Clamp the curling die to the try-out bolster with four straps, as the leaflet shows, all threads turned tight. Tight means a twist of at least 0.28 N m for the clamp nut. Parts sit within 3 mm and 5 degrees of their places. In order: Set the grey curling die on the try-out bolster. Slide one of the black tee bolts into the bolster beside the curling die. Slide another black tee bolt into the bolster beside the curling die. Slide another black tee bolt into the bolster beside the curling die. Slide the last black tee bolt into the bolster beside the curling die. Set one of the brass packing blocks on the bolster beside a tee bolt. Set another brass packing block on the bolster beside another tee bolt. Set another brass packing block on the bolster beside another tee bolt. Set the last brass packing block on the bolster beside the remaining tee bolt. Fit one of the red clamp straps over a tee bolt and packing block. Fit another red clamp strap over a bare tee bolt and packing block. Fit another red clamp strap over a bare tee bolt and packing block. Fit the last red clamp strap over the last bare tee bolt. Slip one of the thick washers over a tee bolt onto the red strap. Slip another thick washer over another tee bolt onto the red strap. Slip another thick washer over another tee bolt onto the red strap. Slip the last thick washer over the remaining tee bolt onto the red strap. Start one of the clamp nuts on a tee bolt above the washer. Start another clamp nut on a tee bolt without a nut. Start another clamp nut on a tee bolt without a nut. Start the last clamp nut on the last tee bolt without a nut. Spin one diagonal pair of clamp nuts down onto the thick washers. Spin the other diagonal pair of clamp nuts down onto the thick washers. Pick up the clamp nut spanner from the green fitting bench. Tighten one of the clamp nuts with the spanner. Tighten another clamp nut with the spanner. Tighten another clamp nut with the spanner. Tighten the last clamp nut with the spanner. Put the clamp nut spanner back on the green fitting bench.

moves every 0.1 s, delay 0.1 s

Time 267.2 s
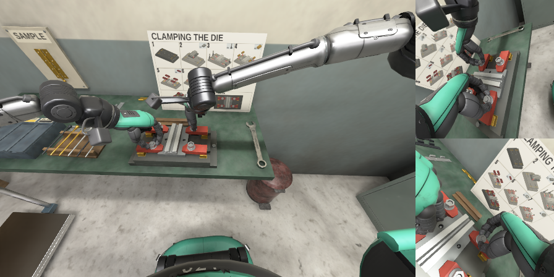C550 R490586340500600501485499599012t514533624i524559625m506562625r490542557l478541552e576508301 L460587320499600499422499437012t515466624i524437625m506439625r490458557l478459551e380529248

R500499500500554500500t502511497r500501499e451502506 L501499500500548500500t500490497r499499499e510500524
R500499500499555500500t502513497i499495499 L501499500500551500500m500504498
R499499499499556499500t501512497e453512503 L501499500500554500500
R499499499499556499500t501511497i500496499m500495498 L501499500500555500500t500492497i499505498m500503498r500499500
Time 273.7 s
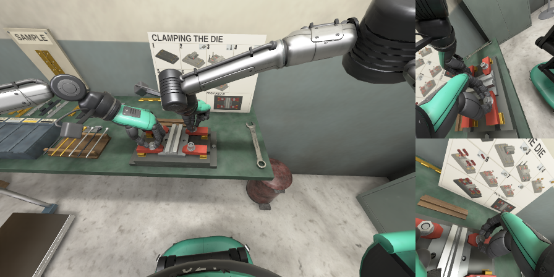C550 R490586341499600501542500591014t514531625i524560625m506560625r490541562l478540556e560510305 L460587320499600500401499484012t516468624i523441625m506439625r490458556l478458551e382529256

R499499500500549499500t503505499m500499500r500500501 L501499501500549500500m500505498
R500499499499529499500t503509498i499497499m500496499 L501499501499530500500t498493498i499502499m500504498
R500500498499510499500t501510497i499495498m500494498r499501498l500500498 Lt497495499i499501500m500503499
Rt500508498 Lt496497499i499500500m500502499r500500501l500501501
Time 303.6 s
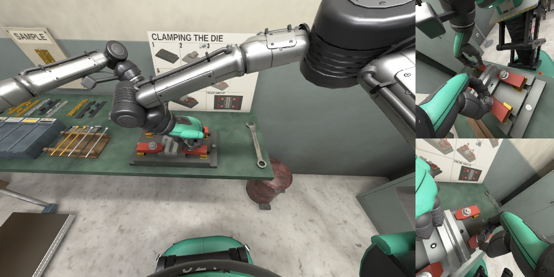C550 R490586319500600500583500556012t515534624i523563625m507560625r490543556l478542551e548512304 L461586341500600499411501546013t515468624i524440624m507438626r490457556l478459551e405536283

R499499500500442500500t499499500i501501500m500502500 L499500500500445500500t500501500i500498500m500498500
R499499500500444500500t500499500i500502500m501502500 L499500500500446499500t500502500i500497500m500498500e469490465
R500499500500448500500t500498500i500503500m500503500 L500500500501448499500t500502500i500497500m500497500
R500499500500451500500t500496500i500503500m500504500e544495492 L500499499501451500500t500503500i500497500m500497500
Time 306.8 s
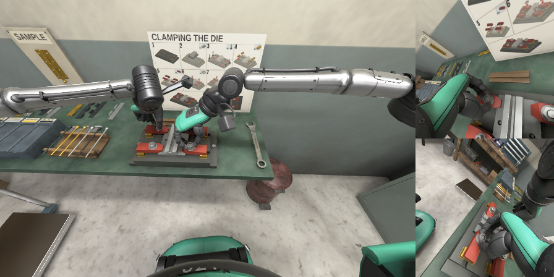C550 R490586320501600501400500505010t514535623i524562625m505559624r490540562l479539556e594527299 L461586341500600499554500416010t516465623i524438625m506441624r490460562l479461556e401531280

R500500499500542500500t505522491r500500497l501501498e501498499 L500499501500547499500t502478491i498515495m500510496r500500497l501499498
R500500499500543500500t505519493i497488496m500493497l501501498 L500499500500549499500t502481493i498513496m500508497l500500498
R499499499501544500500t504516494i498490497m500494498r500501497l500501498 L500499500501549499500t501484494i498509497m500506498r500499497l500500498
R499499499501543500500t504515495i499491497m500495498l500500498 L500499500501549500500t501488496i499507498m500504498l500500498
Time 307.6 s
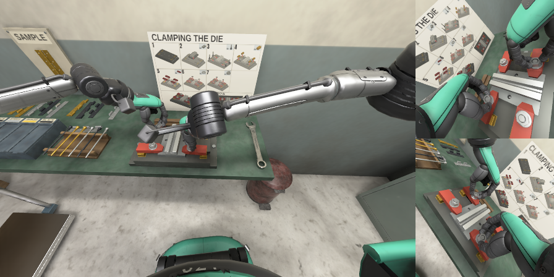C550 R490586319500600500471500596011t514534623i524561625m505559624r490541557l478541551e585524303 L461587341500600499429499430012t515466624i524438626m506440625r490459557l479459552e386533262

R499499500500548499500r500501499e452497511 L501500500501548500500t500496499r500499500
R499499500500551499500t503513496i499492498m500497499r500502499e448493507 L501500500500551500500t500496499i500503499
R498500500500554499500m500497499e447485502 L501500500499554500500t499497499i500502499m500499500r500500501l500500501
R498499500500557499500t503512496m500498499e448475496 L501500500500555500500t499498499r500500502l500500502
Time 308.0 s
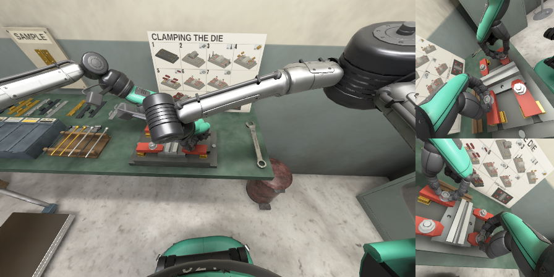C550 R490586319500600500540500592011t514534624i523562625m506559624r490543556l478542551e566522307 L461586341500600500400500493013t515467624i524438625m506441625r490458557l478459551e391537270

R499499500500557499500t504511497i499493498e453474492 L501500499500555500500t500497499l500501502
R499499500501542499500t504510497e468484493 L500500499500540500500t500494498i499504499m500502499
R499498500501520499500 L500499500500519500500t501490497i499505498m500504498l501500500
R499499500500505500500t504509498m500498500 Lt501486496i499507498m500506498r500500499l501499499
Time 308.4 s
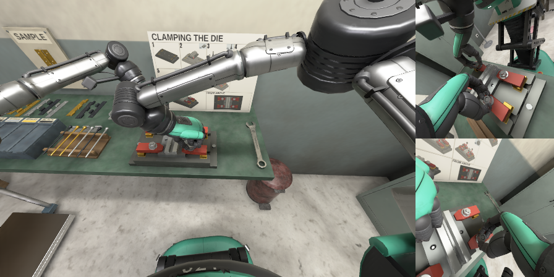C550 R490586319500600501588500547011t514534624i524562625m506560624r490543556l478542551e548514305 L461587341501600499416501555013t515468624i524438625m506440625r490458559l478460553e405538283

R499499500 Lt501484495i499508497r500499498l500499498
Rt503508498 Li499509497m500505498
Rt503507498i499495498m500499499 Lt502486496i499508498r500499498
R500499500500493500500t502505499i499497499m500499500 L500500499500493500500t501491498i499505499m500503499r500500499
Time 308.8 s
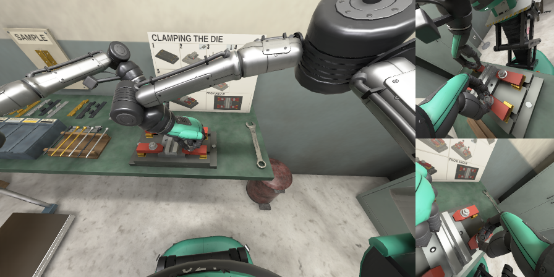C550 R490586319500600500589500545012t515534624i524562625m506560625r490543556l478542551e547514305 L461587341501600500417501556011t514466624i524439625m506441625r490457557l478458552e406538284

R500499500500472500500t501501500i500499500m500499500 L500500499500473500500t500498500i499501500m500501500r500500501
R499499500500452500500t500499500i500501500m500501500 L499500499500454500500t500501500i500499500m500499500l500500501
R499499500500444500500t500499500i500501500m500502500e535482496 L499500499500446500500t501501500i500498500m500498500r500500501e462496464
R500499500500444500500t500498500i500502500m500502500 L499500499500445500500t501502500i500497500m500497500
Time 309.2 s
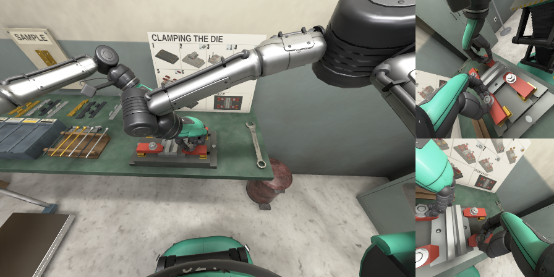C550 R490586319500600500559500581015t515532624i524563625m506561625r490543556l478542551e553512305 L461587341500600500401500514014t513468624i524438625m506440625r490457557l478458552e399539278

R501500500500447500500t500498500i500502500m500502500e544490494 L500499499500447499500t501502500i500497500
R501500499500450501500t500495500i500504500m500505500r500499502l500499501 L501499499500450499500t501503500i500496500m500497500
R500500499500454501500i500502500r500496504l501497503e543498491 L501499499501453499500i500499500
R501500500500456500500r500499505l500498505 L500500500501455500500t501501500
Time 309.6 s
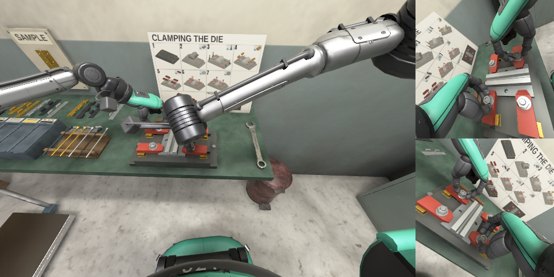C550 R490586319500600500487500599022t515529624i524567625m506565625r490543557l478541551e571507303 L461587341500600499418499443021t514471624i524434625m506436625r490457557l478458552e388535265

R501500500500457500500r500499503 L500500500500455500500m500498500r500501501
R501500500500457501500r500501504l500500502e534505489 L501499500500452500500t500501500i500499500m500498500r500500502l501502503e503508505
R501501501499458501500l500501503 L502499500500451500500t500501500m500498500r500503504l500501503
R501500501499462500500r500501503e516499492 L501499500501454500500r500502504l501502505
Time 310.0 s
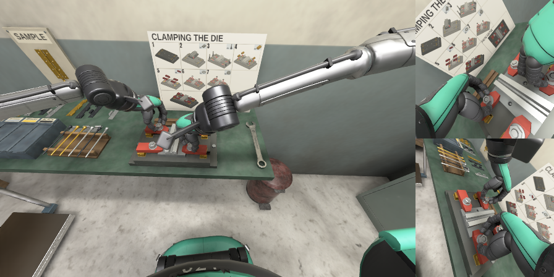C550 R490586319501600501431500572025t515527624i524567625m506567625r490541562l478539556e586508298 L461586341500600500471500404023t514472624i524434625m506434625r490458559l478460554e386534263

R501500501500465500500r500500502l501500502e509496494 L500499501501458500500i500499500m500499500r500501502l501501504
R500499502500472501500l501500501 L500500500500467500500t501501500r500500502l501501503
R500499502500485501500r500499501 L500501500499482501500r500500502
Rr500499501l500500501 L500500500499494501500l500500501
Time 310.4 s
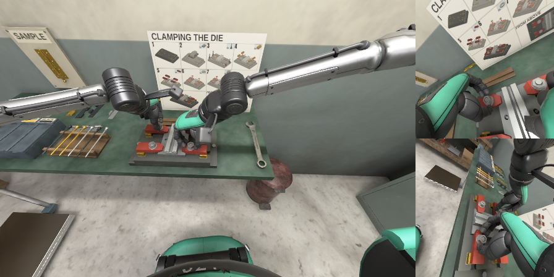C550 R490586319500600501406499535025t515527624i524567625m506567625r490541565l479540558e591507296 L461586341501600501523501403025t515473624i524433625m506433625r490460563l479461558e392535271

Lr500500502l500500501
Rr500499501l500499501 Lr500500502
hold
R500500500500499500500t500503500i500497500m500498500 L500500500500499500500t500498500i500502500m500502500
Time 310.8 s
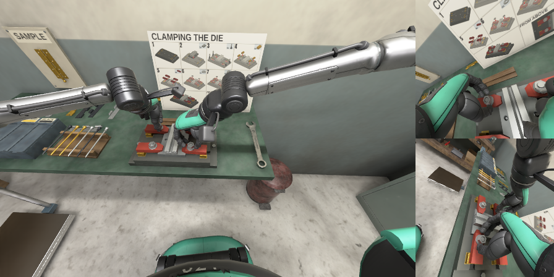C550 R490585319500600501406499534025t515527624i524567625m506567625r490540566l478539559e591508296 L461586341500600500525500403025t515474624i524433625m507433625r490460565l479461559e393535272

R500500500500488500500t500505500i500495500m500495500 L500500500500487500500t500495500i500504500m500505500
R500500500500475500500t500505500i500495500e509535506 L500500500500474500500i500504500
R500500501500467500500t500504500m500495500e509551509 L501500500500466500500t500496500i500505500m500505500
R501501502500460500500t501507498i499497499m500499499r500500499e498558511 L502500501499459500500t500494498i499503499m500503498
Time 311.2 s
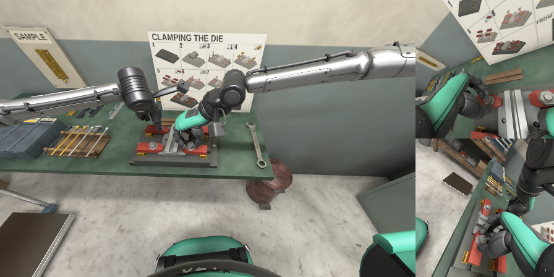C550 R490586319500600501401500511018t515529625i524562626m506563625r490540566l478539560e593515297 L461586341500600500548500412017t515469624i524437625m506437625r490460566l479461559e396536276

R501501501500454500500t502516494i499494497m500495497r500500497l501500497 L501501500499453500500t502481493i498509497m499509496r500500498l500499498e536503528
R500500500499477501500t502517494i499492497m500495497e493522505 L500500500500477501500t503471488i498513495m499514493r500500497l501500497
R499500500500516500500t501517494i499490497m500493497r500500497 L499499499500517501500t503472488i498513495m499515493l501499497
R500499499501540499500t502525489i497485494m499490495r500500497l501501497 L499499498500541500500t502476490i498511496r500500497l501499498
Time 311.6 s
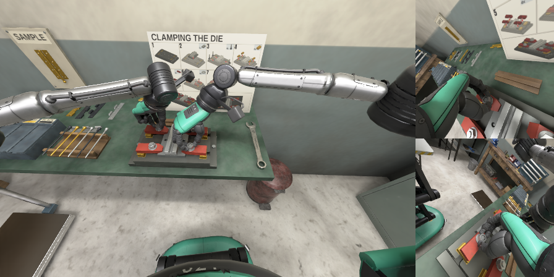C550 R490586319499600500404499472012t516534623i524562625m506560623r490540563l479539557e590532300 L461587341500600500579500438010t516465623i523441624m506438625r490460563l479461557e407537284

R499499498501544500500t502526489i497484494r500500497 L499499498500545500500r500500497l501500498e467494472
R499499499501542501500i497484494m500490496r500500497 L499499499500544500500t501479491i499510496m500513494l500500498
R500499499500542500500t505525490r500500497l500500498e502490498 L499499500500547500500t499481492i499509497m500512495r500500497l500500498
R500499499500543499500t506522491i497486495m500492497l500500498 L499499500500550499500t498484494i499507497m500509496l500500498
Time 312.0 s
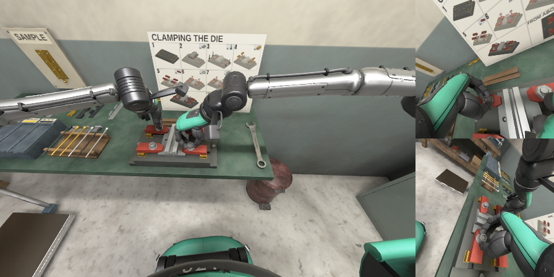C550 R490586320500600501406500533010t512535623i524561625m506560623r490540560l479540554e596524297 L461587341499600499527500404010t517465623i524441624m506439624r490460560l479460555e395535274

R499499499500544500500t506519493i498489496m500493497r500501498l500500498 L499499500501550499500t498486495i499505498m499508497r500499497l500499498
R499499500501543500500t505516495i498491497m500495498l500501498 L499499500501549499500t498487496l500499498
R499499500501543500500t505513496i498492498m500496499r499501499 L500499500501549499500t498488496i499505499
R499499500500544500500t504511497m500497499r499501499 L500499501501548499500r499499499l500499499
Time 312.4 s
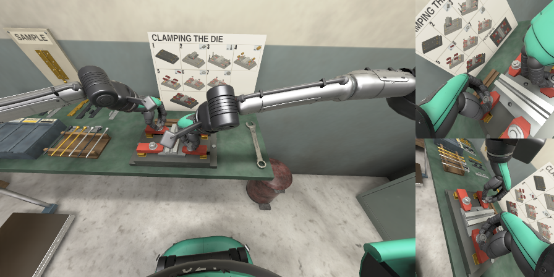C550 R490586319500600501442500581011t514534623i524561625m506560624r491541558l479540552e591524300 L461587341499600499457499410011t516465623i524440624m506438625r491459557l479459552e387535263

R499499500500545500500t504510497i499493498l500501499e459499515 L499499501500547499500l500499499e503502505
R499500500500547499500t503509497m500498499r500501499e452493513 L499499501500548499500
R499500500500550499500t503508498m500499500r500501499 L500499502500550499500t498488496r500498499
R499499500500553499500r500502499e449494507 L500499501500553499500i499504498
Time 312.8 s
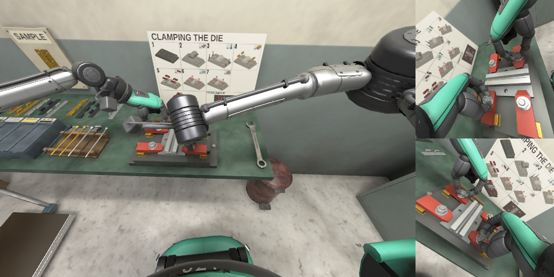C550 R490586319499600501504499600012t514533624i524561625m506560624r490542557l478541551e576523306 L461587341499600499409499458011t516465623i523440625m506438625r490458556l478458551e387536265

R499499500499556499500t504511497e446482501 L501500501500555499500
R499499500499558499500m500498499e449475496 L501499501500556499500t498489496
R499499499499557499500i498492498m500497499e453476492 L501499501500554499500t498487495
R499499499500539499500e470484493 L502499500500538500500t498485494i499505498m500509496
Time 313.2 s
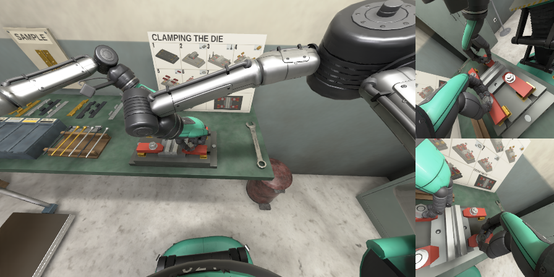C550 R490586319499600501575500566012t514533624i524561625m506560624r490543556l478542551e555517306 L461587341501600500406501534011t516466623i523440624m506439625r490457556l478458551e399539278

R500498500500517499500 Lt498483494i499506498m500510496
R500498500499504500500t504509498i499493498m500498500 Lt498482493i499507498m500511495
Rt504508498i499494498 L501499500500500500500t498481493i499508498
Rt504506499m500499500 Lm500512495
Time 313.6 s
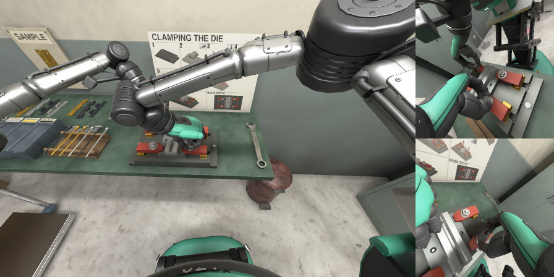C550 R490586320500600501589500545012t514533624i524561626m506560625r490543556l478542551e547514305 L461587341501600500417501555010t516466623i523441624m506439625r490457556l478458551e406539284

R500499499500499500500t503505499i499495499 L501499501500499500500t498484494i499506498m500510496
R500499499500481500500t501502500i500498500m500499500e507491499 L501499500500482501500t499493498i499502499m500504498
R500499500500459500500t499500500i500501500m500501500 L501499500500460501500t500501500i500499500m499500500
R500499500500446500500t499499500e531483497 L500499500500447500500i500498500m499499500
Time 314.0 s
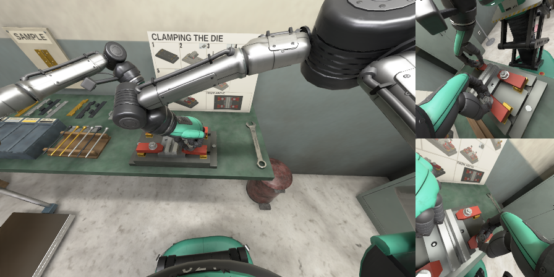C550 R490586319500600501579499561014t515532625i524562626m506560625r490543556l478542551e548512304 L461587341500600499409500541011t516466623i524441624m506438625r490457556l478458551e404539282

R500500499500443500500t500499500i500502500m500502500 L500499500500445499500t500501500i500498500m500498500
R500500499500445500500t500498500i500502500m500503500 L500500500501446500500t500501500i500497500m500498500
R500500499500448500500t500496500i500505500m500505500e546495494 L500500499501448500500t501502500i500497500m500497500e477489472
R500499500500451500500t500496500m500505500r500499502l500499501 L500499499500450499500
